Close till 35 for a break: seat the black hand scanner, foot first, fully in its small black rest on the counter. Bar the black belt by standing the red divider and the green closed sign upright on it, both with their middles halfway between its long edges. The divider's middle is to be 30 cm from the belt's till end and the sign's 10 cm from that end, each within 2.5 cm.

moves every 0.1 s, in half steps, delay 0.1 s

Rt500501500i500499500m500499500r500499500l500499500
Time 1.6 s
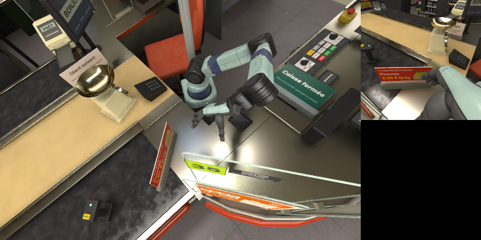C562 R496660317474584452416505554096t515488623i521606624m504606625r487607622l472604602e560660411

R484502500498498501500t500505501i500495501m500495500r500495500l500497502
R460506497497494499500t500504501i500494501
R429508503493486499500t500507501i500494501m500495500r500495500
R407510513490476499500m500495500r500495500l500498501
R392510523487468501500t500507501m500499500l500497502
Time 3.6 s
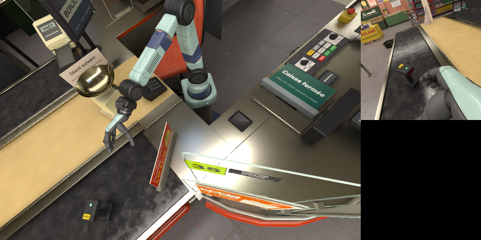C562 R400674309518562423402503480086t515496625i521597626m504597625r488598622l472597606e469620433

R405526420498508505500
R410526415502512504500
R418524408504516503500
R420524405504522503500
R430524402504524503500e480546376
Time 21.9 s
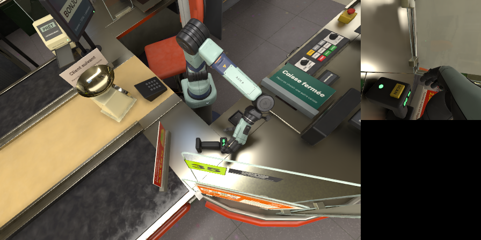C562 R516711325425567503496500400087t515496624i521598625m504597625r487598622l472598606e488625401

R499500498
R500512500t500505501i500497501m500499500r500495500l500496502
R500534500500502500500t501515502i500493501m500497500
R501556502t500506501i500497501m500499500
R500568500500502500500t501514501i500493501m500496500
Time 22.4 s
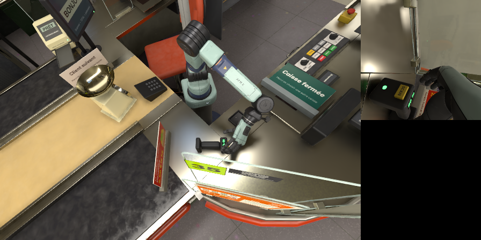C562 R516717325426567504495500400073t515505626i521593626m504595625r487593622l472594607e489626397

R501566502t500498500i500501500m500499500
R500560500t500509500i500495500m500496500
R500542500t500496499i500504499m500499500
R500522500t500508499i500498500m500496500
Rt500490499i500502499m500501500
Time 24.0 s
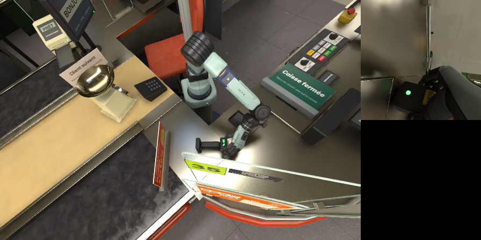C562 R516729326426567504494500400054t516514624i521583625m504583625r487583622l472583609e491630390

Rl500497500e511498508
Rl501499500e524492519
Rt501531493i500482498m501489498l501499500e533488527
Rt501529494i500483498m501490498l501498500e537488530
Rt500526495i500485498m500491498l500498500e537490530
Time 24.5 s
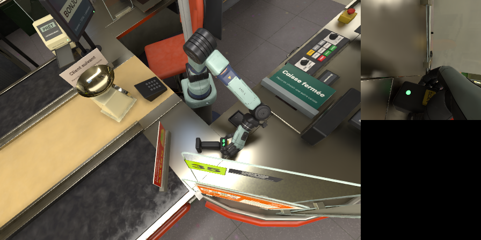C562 R516729326426567504494500400054t516513624i521582625m504582625r487582621l473582609e497628395

Rt500524496i500486499m500492499r501496500e536492528
R500496500501502497500t500521497i500488499e525490529
R500482500500502488500
R497466499497500479500i500489499m500493499
R497452499495500471500t500524496i500488499m500493499
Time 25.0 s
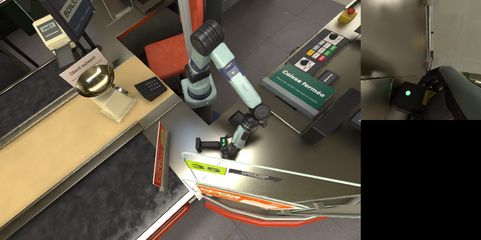C562 R516727326429570505494501400055t516512625i521581625m504581625r488581622l473581609e499625403

R499442498497502465500t500528495i500486499m500492499
R501436497498502463500t500529494i499485498r500496500
R500432496496502459500t500530494m500491498
R502432495496504459500t500529494
R503434494495506457500
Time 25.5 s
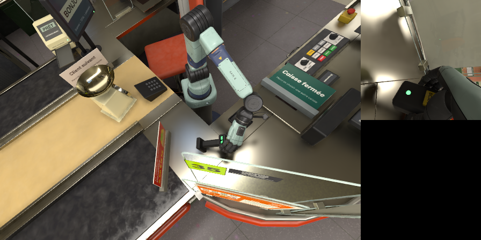C562 R517714325453588503493500400054t516512624i521581625m504581626r487581622l472581609e490620420

R509436491494506460500
R510438490494508460500
R517440486494510460500t499527495i500486499
R523444483492512461500
R531450481491516464500
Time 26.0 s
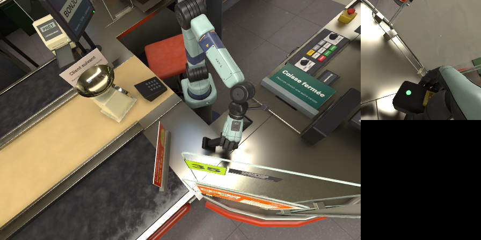C562 R521700322485599501486499401054t516512624i521581625m504581625r487581622l472581609e487618431

R539456479491522466500t499526495i500487498m501492498
R551468476490528469500
R560480481490530474500
R565490489488534479500
R562498505487536484500
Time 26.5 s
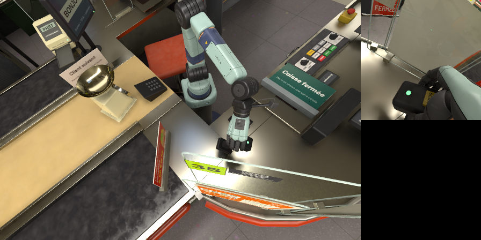C562 R533692317511599493465497406054t515512624i521581625m504581625r487581622l472581609e487619428

R555502525485536485500
R545502548482534485500
R536502569479534482500
R524500589478532480500
R510500609479528478500
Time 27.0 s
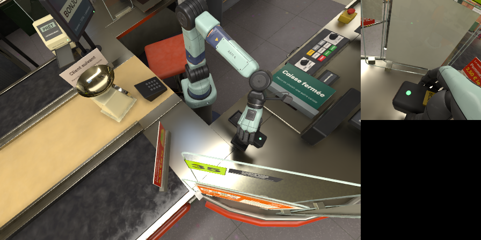C562 R545692326519595474439491421054t515512624i521581625m504581625r487581622l472581609e487618432

R499496619480524477500
R488496619485520476500
R482498608489516476500
R477502595492512477500
R477508579494508481500e453520572
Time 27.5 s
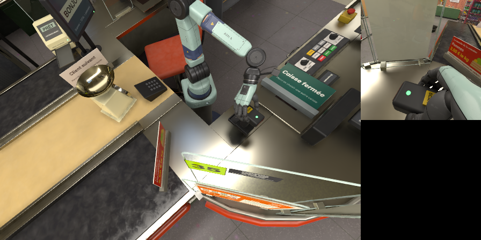C562 R544691352531585457425494434054t515512624i521581625m504581625r487581622l472581609e476621455

R480518559497504486500e459516546
R487524539500502491500
hold
R498506505
hold
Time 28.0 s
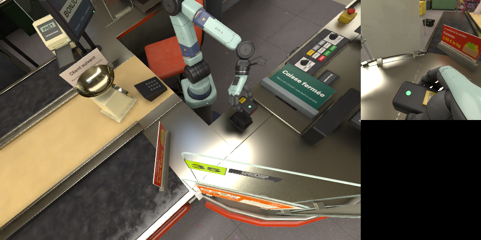C562 R540695363537581454423499436054t515512624i521581625m504581625r487581622l473581609e471623461

hold
R499514503502498504500
R498528505501498506500
R500538504501498506500
R499534503
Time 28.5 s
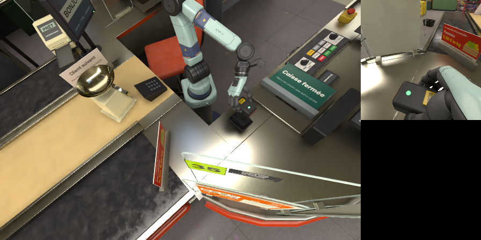C562 R540699363535582455424498436054t515512624i521581625m504581625r487581622l473581609e472622460

R500530500
R500524500
R500516500
hold
hold
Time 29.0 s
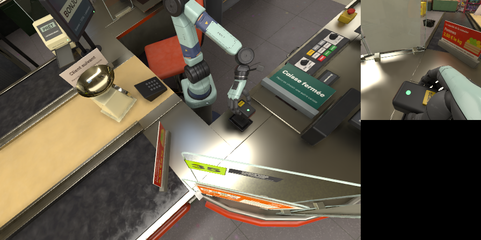C562 R540704363535582455424497435054t516512624i521582625m504582625r488581622l473581609e473622457

hold
Rt499514499i500493500m500496500r500498500
Rt499500500i500499500m500499500r500499500l499500500
R500502500t500498500i500502500m500502500r500502500l500502500
Rt500496500i500504500m500504500r500504500l500504500
Rt500490500i500510500m500511500r500511500l500511499
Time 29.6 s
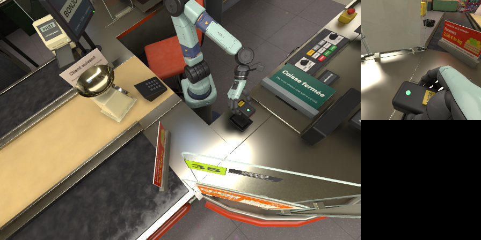C562 R540704363535582455424497435059t516510625i521584625m504584625r488583622l473583609e473622457

Rt499490500i500512500m500511500r500511500l500510499
Rt499493500i500506500m500506500r500507500
Rt499498500l500502499
Ri500498500
Rt500501500
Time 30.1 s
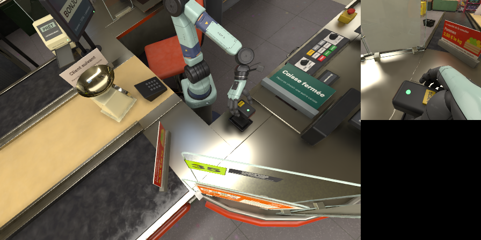C562 R540704363535582455424497435077t515500625i521593625m504593626r487593622l473591609e474621457

hold
hold
R500474500
R497446499
R482426492499504498500e472512532
R460424481496510497500e466514526
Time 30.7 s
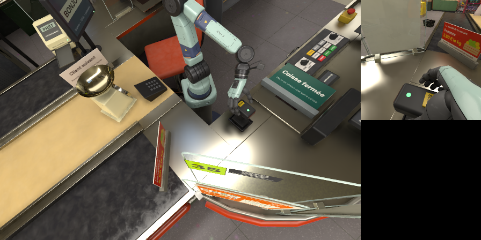C562 R540698363535582455424497436076t515501625i521592625m504593626r487593622l473591609e471623461

R429442466495518498500e466512521
R404466455494522497500e473510517
R391486448494526497500e482508512
R386496446492528498500e492506511
R387498448492530498500e497502506
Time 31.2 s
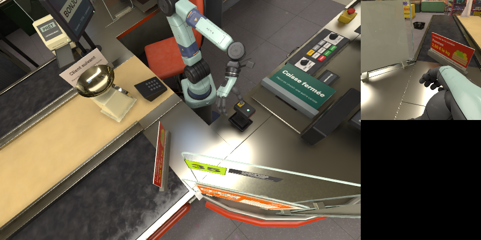C562 R520688353529579447414497449076t515501625i521592625m504593626r487593622l473591609e465625465

R385496449491530496500e498500501
R386490451491530496500e494500494
R385486454492530498500e494498489
R386482455492528498500e493498488
R386480455492528498500e494496485
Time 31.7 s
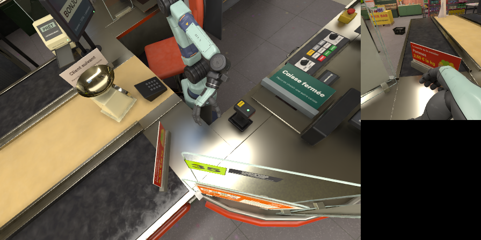C562 R492686341518575436404497471076t515501625i521592625m504593626r487593622l473591609e463625464

R386480455492526498500e498496483
R385480456492524498500e504494482
R385482456492522498500
R384484459492522498500
R388488459495520498500
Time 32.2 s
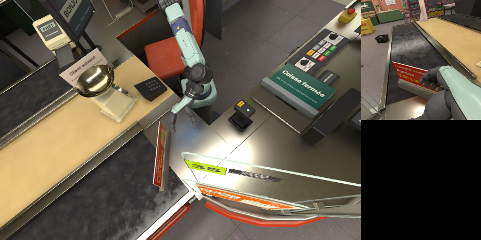C562 R465681330507571429401499490076t515501625i521592625m504593626r487593622l473591609e466624460

R392492461495518498500
R404500462495514498500
R417506466495512498500
R438518470496508500500
R457524476498506501500
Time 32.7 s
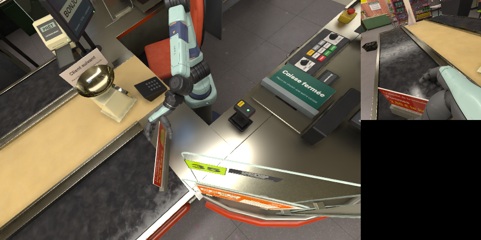C562 R441681321499568426400500502076t515501625i521592625m504593626r487593622l473591609e476620451

R478520485
hold
hold
hold
R501524493t500505500i500494500m500494500r500495499l499495501
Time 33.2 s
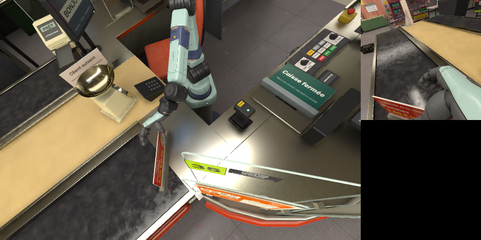C562 R437684319497567426400500504076t515501625i521592625m504593626r487593622l473591609e479619447

R500548484t500511500i500488500m500488500r500489499l499488501
R500562479t500511500i500488500m500488500r500489500
R500558479t500510500i500488500m500488500r500488500
R500550484t500510500i500488500m500487500r500488500l500494499
R499540487t500510500i500488500m500487500r500488500l500491499
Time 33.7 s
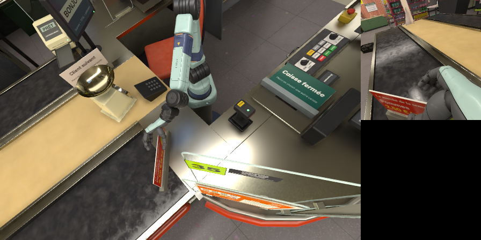C562 R437695315497567426400500504049t515513625i521578625m504578626r488579622l472578610e486618435

R501522493t500510500i500488500m500487500r500488500l500490499
R501510497t500510500i500489500m500494500r500488500l500490500
Rt500511500i500494500m500494500r500495500l500495500
Rt500503499i500498499m500497499r500495500l500496500
Rt501511497i500493498m500493498r500498500l500498500
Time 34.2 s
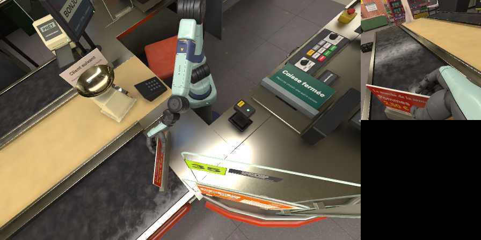C562 R437699314497567426400500504019t515529625i521562626m505564626r487564622l472565609e488618432

Rt500505500i500495500m499494500r500495500l500495500
Rt499503500i500497500r500495500l500495500
Rt499500501i500498501m500496501r500495500l500495500
Rt499503501i500496501m500494500r500495500l500495500
Ri500496500m500494499r500495500l500495500
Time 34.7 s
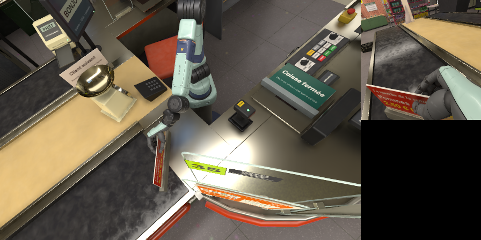C562 R437699314497567426400500504008t515534624i521557625m504556626r487557622l472559609e488618432

Rt500505500i500494500r500495500l500495500
R495492496m500499499r500495500l500495500
R487472489499500503500t501511496i499495498m501497498r500494500l500494500
R470456475500500504500t502517494i499492496m501495498r500497499
R449450457503500505500t503520492i499490495m501495498r501497499
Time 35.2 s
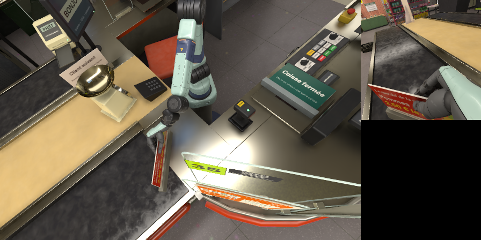C562 R436696312497567426400499504000t514537625i521553626m504552625r487550622l472551609e488618432

R430458440504498503500i499489495r501497499
R417466427504496503500i499488495m500495498r500498499
R409474418503494501500t502518493
R407482414503492501500r500498499
R406488412502490499500
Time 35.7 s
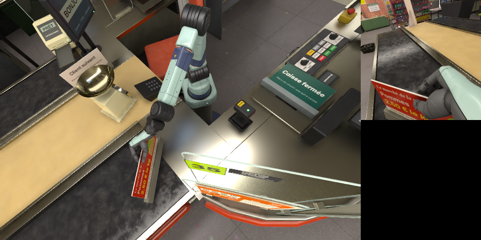C562 R418688296497570428400497501000t515538624i521553626m504551625r487549622l473549609e490622411

R409490409502486499500
R412492407502480499500
R416494405500472500500
R420496409500466500500
R428498423498462501500
